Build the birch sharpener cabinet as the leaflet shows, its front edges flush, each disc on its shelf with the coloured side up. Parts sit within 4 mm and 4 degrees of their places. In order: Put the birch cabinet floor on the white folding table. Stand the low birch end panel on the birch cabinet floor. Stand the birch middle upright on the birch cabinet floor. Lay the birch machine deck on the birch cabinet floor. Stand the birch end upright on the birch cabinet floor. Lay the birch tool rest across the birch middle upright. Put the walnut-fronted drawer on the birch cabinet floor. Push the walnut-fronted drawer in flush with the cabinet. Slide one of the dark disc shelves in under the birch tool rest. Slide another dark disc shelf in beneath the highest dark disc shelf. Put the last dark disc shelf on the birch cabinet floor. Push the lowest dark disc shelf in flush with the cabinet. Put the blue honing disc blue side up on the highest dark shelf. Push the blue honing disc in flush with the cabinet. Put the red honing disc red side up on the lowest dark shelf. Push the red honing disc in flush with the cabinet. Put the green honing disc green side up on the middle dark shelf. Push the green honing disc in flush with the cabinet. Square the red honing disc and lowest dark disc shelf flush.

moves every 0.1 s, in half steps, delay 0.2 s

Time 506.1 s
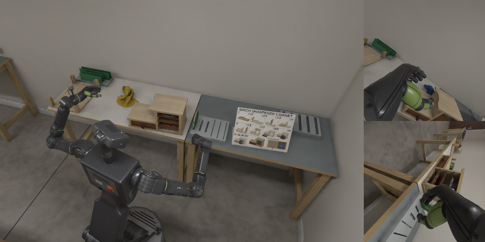C545 R542847546538561569408523531030t515524624i524570625m507570625r490540566l479539560e530835439 L366766579592526528529500404060t515490624i521415626m504416626r487415622l472413609e300818511

B515454542
B512463534
B509472526
B505482517
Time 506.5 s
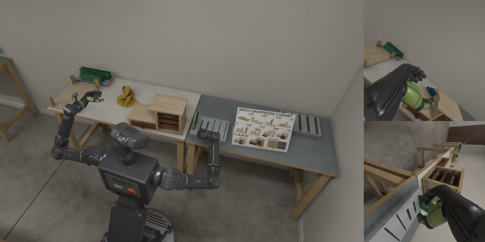C545 R550847560528561574404522517030t515524624i524570625m507570625r490540566l479539560e554835454 L372766567587526541543500410060t515490624i521415626m504416626r487415622l472413609e315818491

B502492508
hold
hold
hold
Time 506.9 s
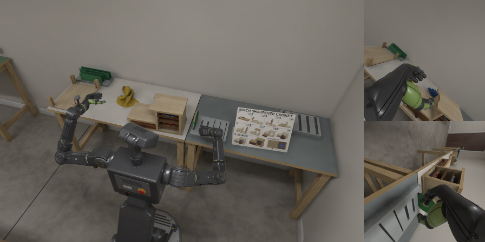C545 R552847567523561575403522512030t515524624i524570625m507570625r490540566l479539560e562835460 L374766563585526546548500412060t515490624i521415626m504416626r487415622l472413609e322818483

hold
hold
hold
hold
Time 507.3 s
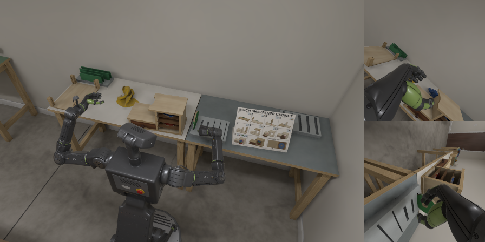C545 R551847566524561575403523512030t515524624i524570625m507570625r490540566l479539560e561835460 L372766563585526546548500412060t515490624i521415626m504416626r487415622l472413609e321818483

hold
hold
R484496504500502502500
R468494515502506504500
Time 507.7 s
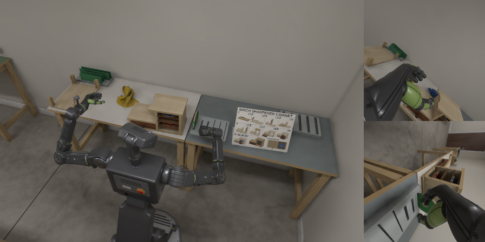C545 R552847566524561575403523512030t515524624i524570625m507570625r490540566l479539560e562835460 L373766563585526546548500412060t515490624i521415626m504416626r487415622l472413609e322818483

R453486529500508508500
R441482543498508512500
R437482553496512518500
R439488557496516524500
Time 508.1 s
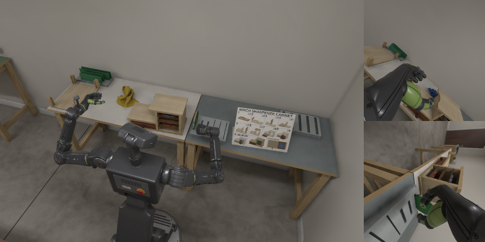C545 R545846570524562575403519515030t515524624i524570625m507570625r490540566l479539560e559836463 L373766563585526546548500412060t515490624i521415626m504416626r487415622l472413609e322818483

R453492563496514522500
R469494565496512518500
R483494556498508512500
R495498538500504506500
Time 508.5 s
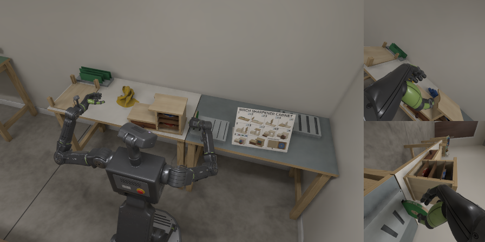C545 R531843585522569569403504526030t515524624i524570625m507570625r490540566l479539560e548835480 L373766564585526546548500412060t515490624i521415626m504416626r487415622l472413609e322818483

R500498518
hold
hold
hold
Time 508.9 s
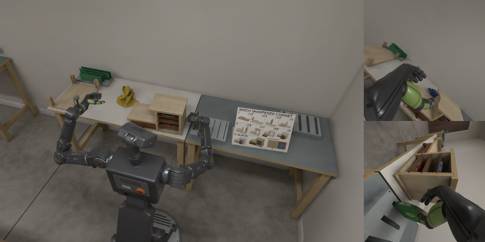C545 R530843593521570568404500529030t515524624i524570625m507570625r490540566l479539560e546833485 L373766564585526546548500412060t515490624i521415626m504416626r487415622l472413609e322818483

R504508510
R508518522498498498500
R509524528
R511524528
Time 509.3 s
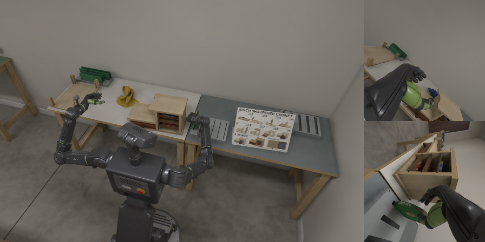C545 R530844593521570569404500529030t515524624i524570625m507570625r490540566l479539560e545833485 L373766563585526546548500412060t515490624i521415626m504416626r487415622l472413609e322818483

R508524524
R508520518
R504510508
R502502500
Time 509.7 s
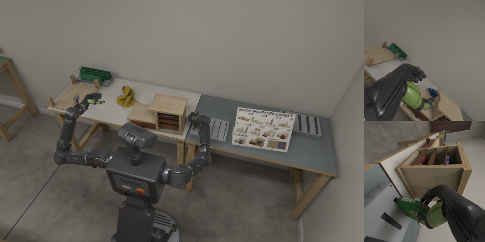C545 R532850600521570568404502528030t515524624i524570625m507570625r490540566l479539560e541830490 L373766564585526546548500412060t515490624i521415626m504416626r487415622l472413609e322818483

hold
hold
Rt500504500i500496500m500495500
hold
Rm500495500
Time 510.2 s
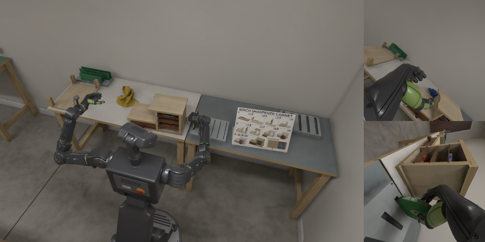C545 R532851601521570568404502528030t515525624i524569625m507570625r490540566l479539560e540830491 L373766563585526546548500412060t515490624i521415626m504416626r487415622l472413609e322818483

Rt500503500i500496500m500495500
Rm500495500
Rt500503500i500496500m500495500
Rt500503500i500496500m500495500
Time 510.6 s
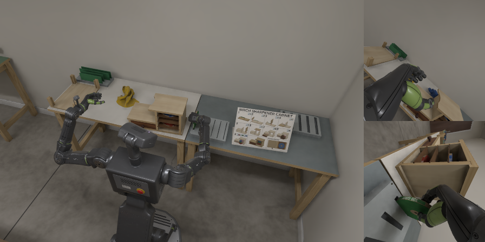C545 R532851601521570568404502528019t515529624i524564625m506563625r490540566l479539560e540830491 L373766564585526546548500412060t515490624i521415626m504416626r487415622l472413609e322818483

Ri500496500m500495500
Rt500503500i500496500m500495500
Rt499501501i500496501m500499500
Rt500499500i500496500
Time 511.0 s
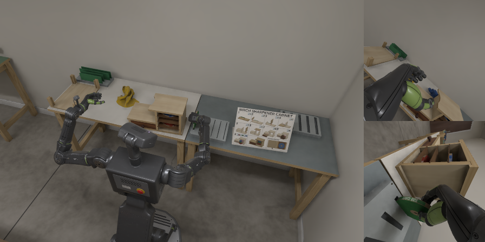C545 R532851601521570568404502528012t516532624i524560625m507557626r490540566l479539560e540830491 L373766564585526546548500412060t515490624i521415626m504416626r487415622l472413609e322818483

Ri500495500
Ri500494500
Rt500510498i499497499m499496498r500500499l500500499
Rt501519495i498494497m499492497r500500497l500500498
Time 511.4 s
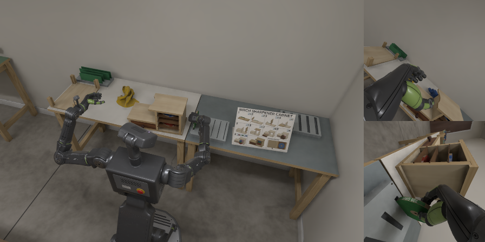C545 R532851601521570568404502528011t515530624i524555626m507557626r490540566l479539560e540830491 L373766564585526546548500412060t515490624i521415626m504416626r487415622l472413609e322818483

Rt502524492i497492495m499491495l501500497
Rt502521493i497490495r500500497
Rm500490495r500500497l501501497
Ri498489496
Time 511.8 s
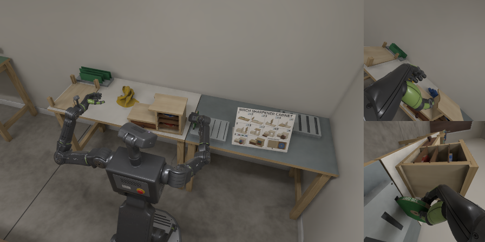C545 R532851601521570568404502528007t515534624i524556626m506555625r491540563l479539557e540830491 L373766564585526546548500412060t515490624i521415626m504416626r487415622l472413609e322818483

Rr500500497l500500498
Rr499500497l500500498
R502488498
R502468498r500501498l500501498
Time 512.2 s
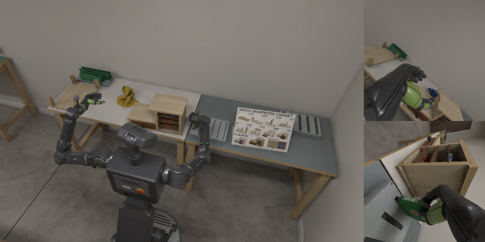C545 R532851601521570568404502528007t515534624i524555626m507555625r491540560l479539555e540830491 L373766563585526546548500412060t515490624i521415626m504416626r487415622l472413609e322818483

R506444492502498496500
R512428484504494492500
R519422472506488484500r499501499l500501499
R529422461510482478500
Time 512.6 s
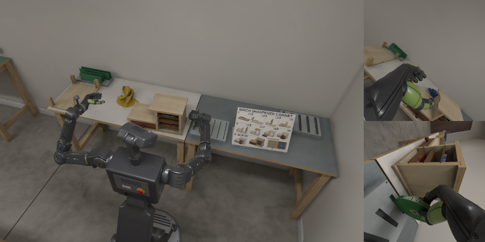C545 R533844601522569569404504527007t515534624i524555626m507555625r491541558l479540552e542827491 L373766564585526546548500412060t515490624i521415626m504416626r487415622l472413609e322818483

R535424455509478474500
R533426455509476472500i498490496r500501499l500501499e532474485
R527430457511478470500e528478485
R523436460511478472500
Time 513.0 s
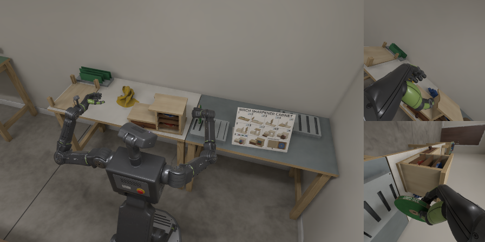C545 R539827593523561576403519514007t515534624i524555626m507555625r490541557l478541552e549822488 L373766563585526546548500412060t515490624i521415626m504416626r487415622l472413609e322818483

R521440462509478472500
R515448462509478472500
R507454464509478472500
R501462466509478472500
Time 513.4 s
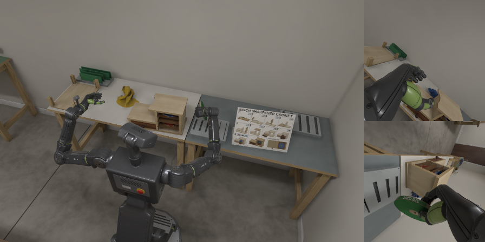C545 R544812584520548585409542498007t515534624i524555625m507556625r490542556l478542551e557816483 L373766564585526546548500412060t515490624i521415626m504416626r487415622l472413609e322818483

R495470470509478472500
R489478472509478472500
R486486476510482476500t503520493m498489494r500501500
R486492482508488484500
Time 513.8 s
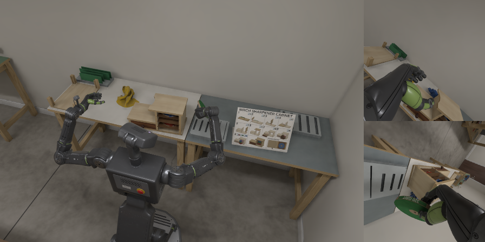C545 R543806579515539591420559488007t515534624i524555625m507556625r490542556l478542551e560814481 L373766563585526546548500412060t515490624i521415626m504416626r487415622l472413609e322818483

R490496490504492490500
hold
hold
hold
